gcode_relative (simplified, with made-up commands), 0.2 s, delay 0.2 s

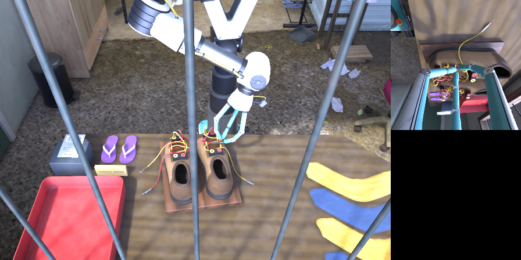R 487 -109 930, 9 -34 -93, 85 -47 26, 6, tips 0 -5 199, 13 8 200, -7 4 199. Base. Camera 1298 -304 1835, -69 8 -72, 14 99 -2

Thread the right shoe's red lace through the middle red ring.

G91 G1 X0.0 Y0.0 Z0.0 A0.0 B0.0 C0.0 S32.5
M100 (middle) -11.9 6.4 0.9
